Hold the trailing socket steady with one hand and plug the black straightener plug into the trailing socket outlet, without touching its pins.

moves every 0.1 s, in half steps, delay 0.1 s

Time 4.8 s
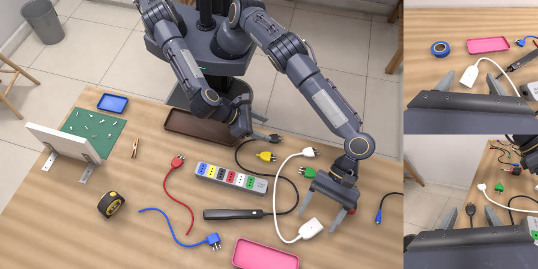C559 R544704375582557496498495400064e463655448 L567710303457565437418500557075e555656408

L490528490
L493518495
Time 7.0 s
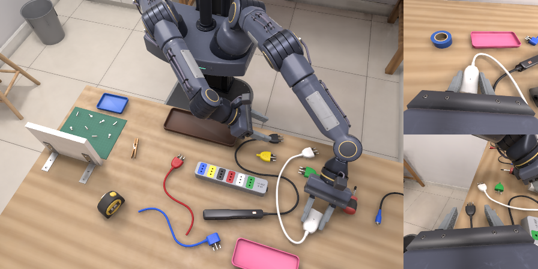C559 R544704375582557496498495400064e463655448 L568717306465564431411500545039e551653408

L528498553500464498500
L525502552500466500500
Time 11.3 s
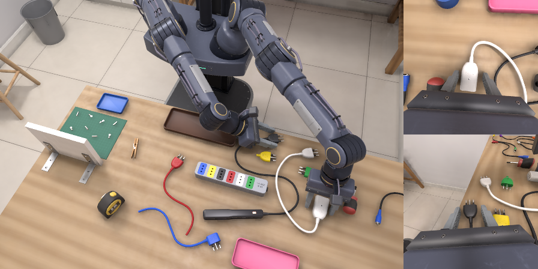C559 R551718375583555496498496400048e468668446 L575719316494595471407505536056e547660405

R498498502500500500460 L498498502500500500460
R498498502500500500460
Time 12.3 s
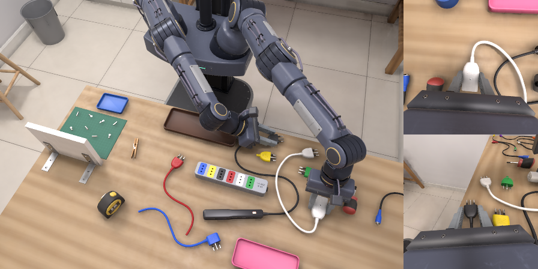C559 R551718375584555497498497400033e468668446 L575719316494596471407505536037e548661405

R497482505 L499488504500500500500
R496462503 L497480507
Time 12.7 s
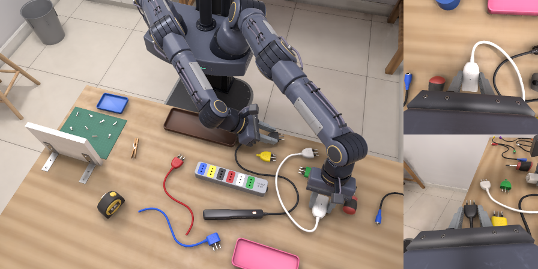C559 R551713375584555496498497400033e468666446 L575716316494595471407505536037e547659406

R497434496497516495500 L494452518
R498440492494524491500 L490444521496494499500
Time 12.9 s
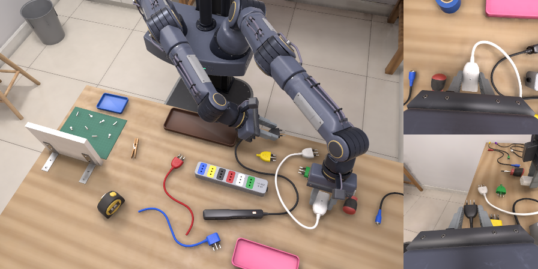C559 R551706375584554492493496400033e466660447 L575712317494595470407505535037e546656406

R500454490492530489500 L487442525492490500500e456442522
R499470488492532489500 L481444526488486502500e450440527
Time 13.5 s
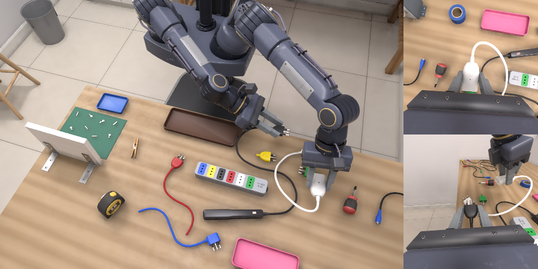C559 R552696370581541459459490409033e459644452 L569696325498591458402507520037e532637416

R499488486492534489500 L477470525484480503500
R499488488492534489500 L477472525484480503500
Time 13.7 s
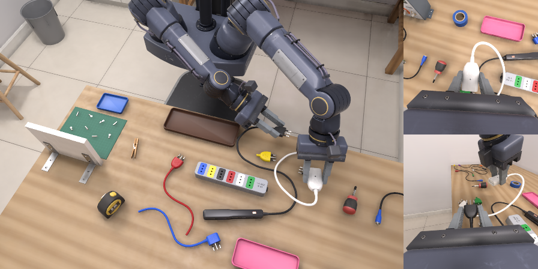C559 R552695368577537448448489415033e456644451 L567693327500588453401507513037e527630421

R499488488492534489500 L479472527484480503500
R495484485492534489500e462598463 L477470525484480501500
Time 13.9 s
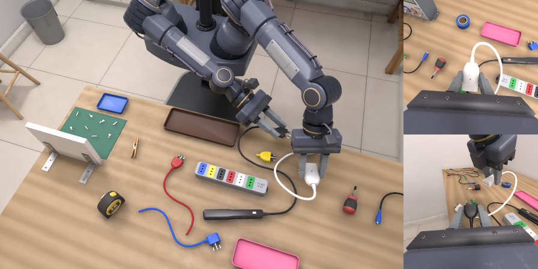C559 R552694367571532438437489423033e451649448 L565690330503585447400506505037e523626425

R495482485489534488500e486590472 L477470525484480501500
R495482485489534486500e507568484 L477472525484480503500
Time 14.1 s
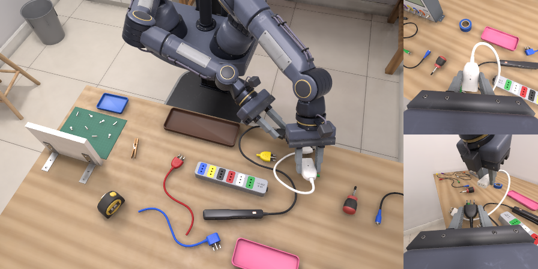C559 R551693365564528428428490432033e447659444 L562687332506582443400506497037e519622430

R498482488491534488500e523546493 L479472527484480503500
R498484488491534488500e536534496 L481472525486482501500
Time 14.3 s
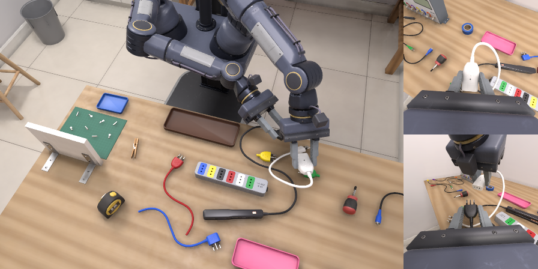C559 R551691363555522420419491442033e447666442 L560684335510578438401504489037e516619435

R496486491489534488500 L482476522486484501500
R496486491490532490500 L483482518488486502500
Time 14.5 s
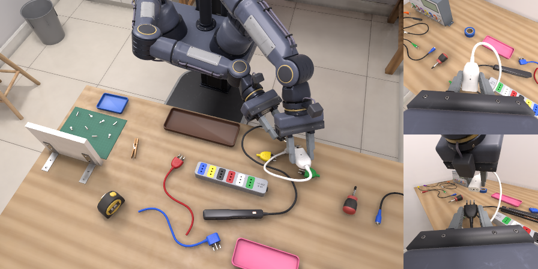C559 R551690361546517413412493453033e451670442 L558681337514575435402503482037e512617440

R496486491492530489500 L487484515492488502500
R498486488494524491500 L490486512494492501500
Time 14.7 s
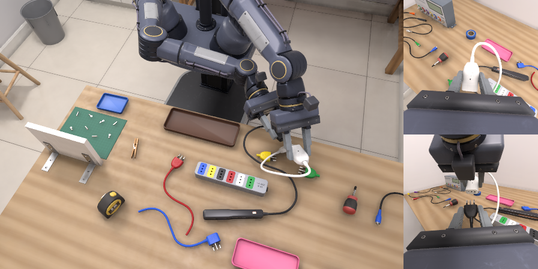C559 R550689360535513407407495464033e455672442 L556680339516572433403501477037e509615443

R499486488495518495500 L494492509496496501500
R500490492497512496500 L497494505498498500500
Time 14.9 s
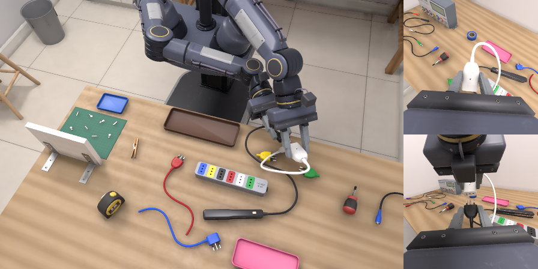C559 R550687358528510405404497472033e460673443 L555679340518571432403500475037e507615445

R501492496
hold
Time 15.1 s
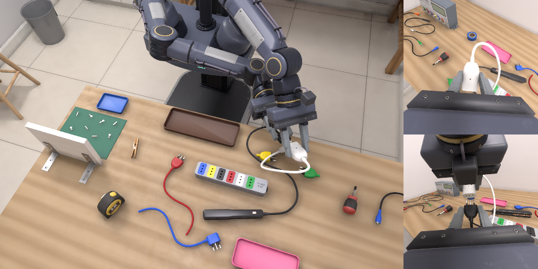C559 R551687357525509403403498475033e464673444 L555679340518571432403500474037e506615445

hold
hold
hold
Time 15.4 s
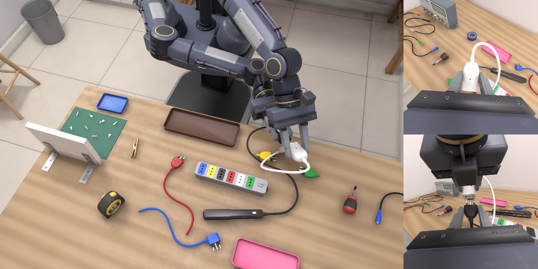C559 R551686357525509403403498475033e464673444 L555679340518571432403500474037e506615445

hold
R502494500499504506500
R505490495501506512500
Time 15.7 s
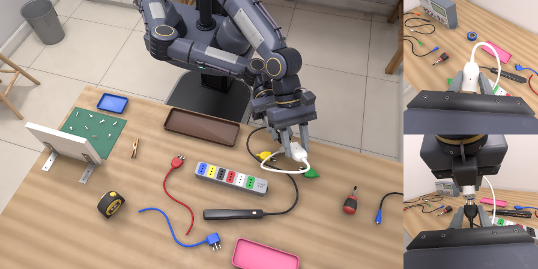C559 R550686357524509403403498475033e464673444 L555679340518571432403500474037e506615445

R505492497502506510500
R502494498
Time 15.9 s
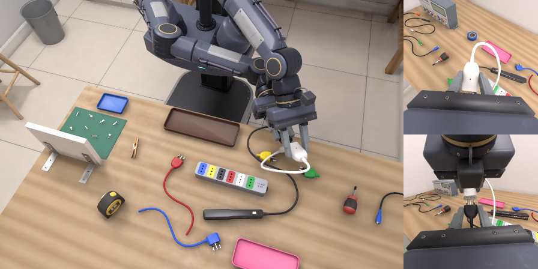C559 R551685356521511403403493478033e467673445 L555679340518571432403500474037e506615445

R499494496500500500500
R499494496
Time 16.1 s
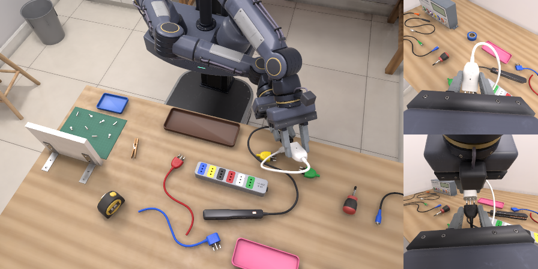C559 R552685356521511403403492479033e468672445 L555679340518571432403500474037e506615445

R499494496
R501494496
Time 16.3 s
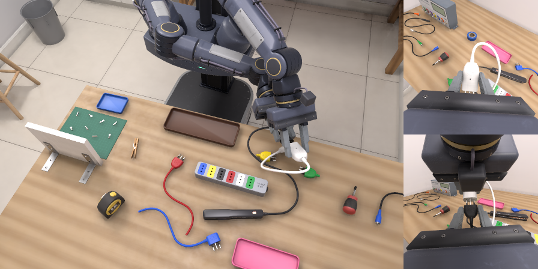C559 R552685355521511403403493478033e469672445 L555679340518571432403500474037e506615445

R503492495
R503492493
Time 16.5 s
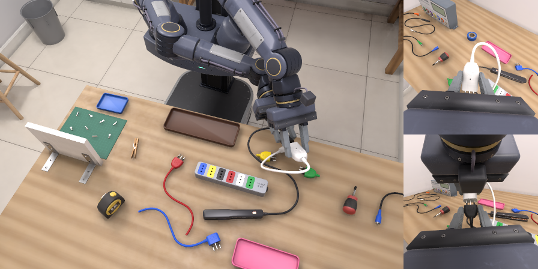C559 R552684354521511403403493478033e469672445 L555679340518571432403500474037e506615445

hold
hold
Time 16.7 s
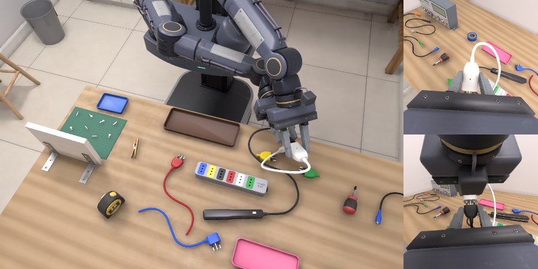C559 R552684353521511403403493478033e470672446 L556678340518570431403500474037e506615445

R498496500
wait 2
R501492494
R501488487
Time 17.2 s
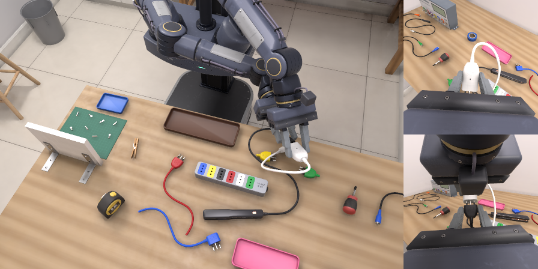C559 R552684353521511403403493478033e470672446 L556678340518570431403500474037e506615445

R503486483
R503486483
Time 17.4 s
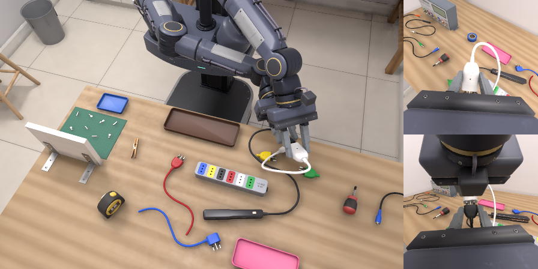C559 R553683352521512403403493478033e471672446 L556678340518570431403500474037e506615445

R503486485
R501484484
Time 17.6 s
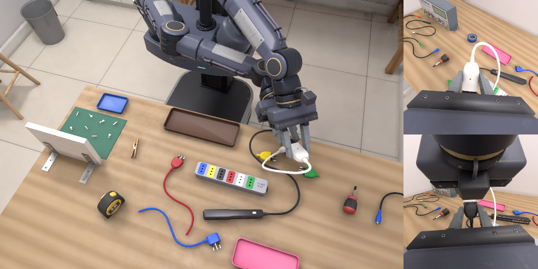C559 R553683351521512403403493479033e473672447 L556678339519569431403500474037e506615445

R500484482
R500482480
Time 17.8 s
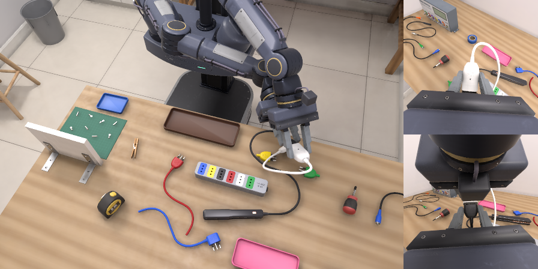C559 R553682350521512403403493478033e474672447 L556677339519569430403500474037e507615445

R500482482
R501484484
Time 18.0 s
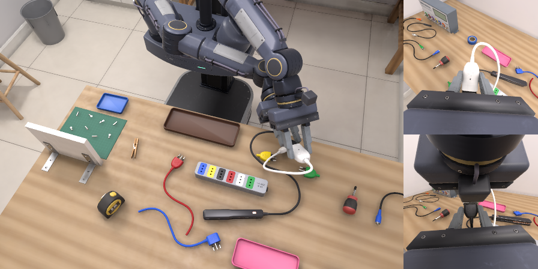C559 R554682349521513403403493478033e475672448 L556677338519568429403500474037e507615445

R499486486
hold
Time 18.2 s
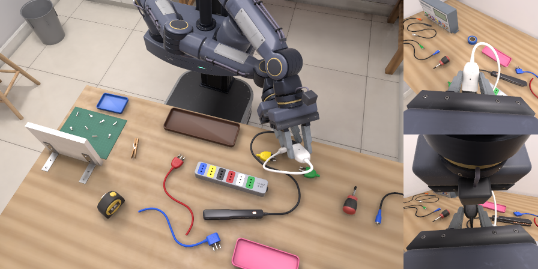C559 R554681349520513403403493479033e476672448 L557677338519568429403500474037e507615445

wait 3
R498488490
R494492499
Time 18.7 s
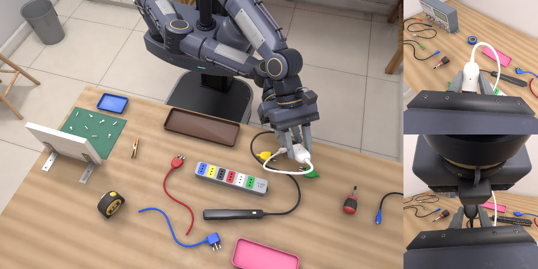C559 R554681349520513403403493479033e476672448 L557677338519568429403500474037e507615445

R491498508
R492500512
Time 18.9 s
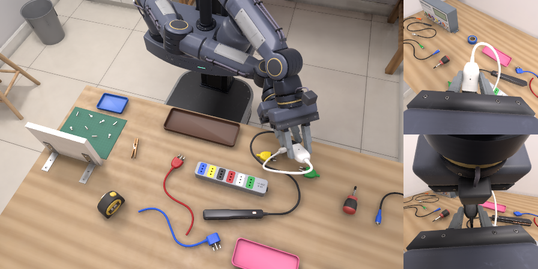C559 R554682349520513403403493479033e475672448 L556678339519569430403500474037e507615445

R495504515
R495504515
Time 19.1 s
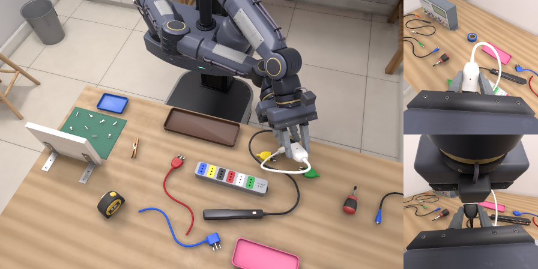C559 R553682350521512403403492479033e473672447 L556678340519570431403500474037e506615445

R497504513
R500502508
